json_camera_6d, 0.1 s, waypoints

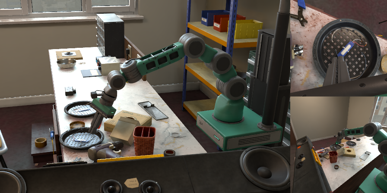R -239 156 1675, -43 87 23, -71 -49 51, 2. Camera 830, 1 -93 -37
{"arm": {"position": [-0.239, 0.156, 1.675], "rotation": [-0.552, -0.055, -0.832, -0.712, -0.488, 0.505], "gripper": 0.002}}

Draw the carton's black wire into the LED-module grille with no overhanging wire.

{"arm": {"position": [-0.248, 0.165, 1.672], "rotation": [-0.544, -0.051, -0.837, -0.714, -0.496, 0.494], "gripper": 0.005}}
